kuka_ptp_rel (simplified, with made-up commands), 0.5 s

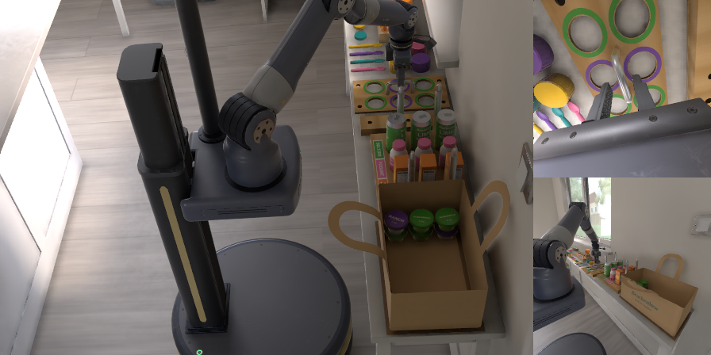R joints -44 62 59 0 59 45, 480 401 63, 0 -1 -100, -2 -100 1, 33. Torso joints 497. Base. Camera 256 -1338 1468, -9 69 -72, 99 2 -11

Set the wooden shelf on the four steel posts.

PTP_REL {A1 0.01, A2 1.56, A3 -0.05, A4 0.00, A5 -1.52, A6 0.00}
